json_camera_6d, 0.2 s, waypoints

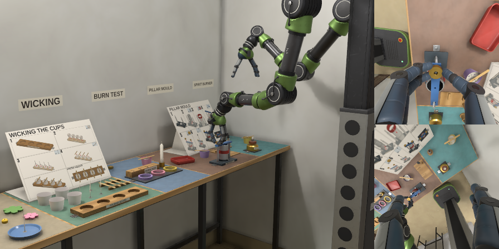R 327 -282 2435, 0 98 19, 95 -6 31, 126, tips 0 -76 146, 12 74 147, -12 74 147. L 158 86 2241, 0 98 18, -74 -13 66, 18, tips 0 18 145, 12 -16 146, -12 -17 146. Base. Camera 1426, 0 -98 -19
{"right": {"position": [0.327, -0.282, 2.435], "rotation": [-0.317, -0.181, 0.931, 0.949, -0.062, 0.311], "gripper": 0.126, "thumb": [0.000, -0.076, 0.146], "index": [0.012, 0.074, 0.147], "middle": [-0.012, 0.074, 0.147]}, "left": {"position": [0.158, 0.086, 2.241], "rotation": [-0.676, 0.131, -0.725, -0.737, -0.127, 0.664], "gripper": 0.018, "thumb": [0.000, 0.018, 0.145], "index": [0.012, -0.016, 0.146], "middle": [-0.012, -0.017, 0.146]}, "base": [0.000, 0.000, 0.000]}

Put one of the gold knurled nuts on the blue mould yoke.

{"right": {"position": [0.326, -0.282, 2.435], "rotation": [-0.319, -0.182, 0.930, 0.948, -0.062, 0.313], "gripper": 0.126, "thumb": [0.000, -0.075, 0.146], "index": [0.012, 0.073, 0.147], "middle": [-0.012, 0.074, 0.147]}, "left": {"position": [0.158, 0.086, 2.242], "rotation": [-0.672, 0.136, -0.728, -0.740, -0.128, 0.660], "gripper": 0.002, "thumb": [0.000, 0.010, 0.142], "index": [0.012, -0.009, 0.144], "middle": [-0.012, -0.011, 0.144]}, "base": [0.000, 0.000, 0.000]}
